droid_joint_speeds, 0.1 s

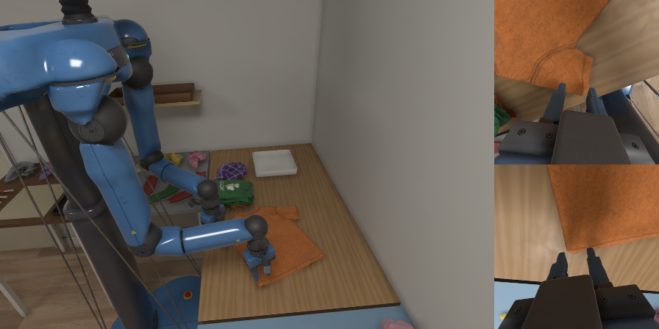R joints -2 -3 96 1 -89 -106, 428 -201 56, 6 2 -100, 95 30 7, 36. L joints -46 -12 104 -4 -93 3, 285 28 57, 4 6 -100, -68 -73 -7, 38. Torso joints 761. Camera 326 -835 895, 10 84 -53, 99 -14 -5

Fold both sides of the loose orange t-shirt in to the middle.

[-0.01, 0.00, -0.11, 0.00, 0.10, 0.01, 0.62, -0.02, 0.03, -0.13, 0.00, 0.09, 0.02, 0.60, -0.001]
